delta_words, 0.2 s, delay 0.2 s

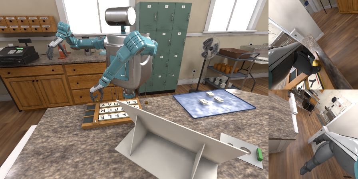R -578 227 947, 0 100 0, -57 0 -82, 96, tips 15 -12 123, 21 106 124, 4 106 125. L -267 486 742, 0 100 0, 98 0 21, 18, tips 16 -24 124, 15 -70 125, 7 -43 74. Base. Camera 542, 0 48 88, 100 1 0

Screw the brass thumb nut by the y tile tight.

R right 0 tipaway 0 L right 2 down 1 near 1 ccw 40 close 7t499495500i499506500m500500501 B500500500
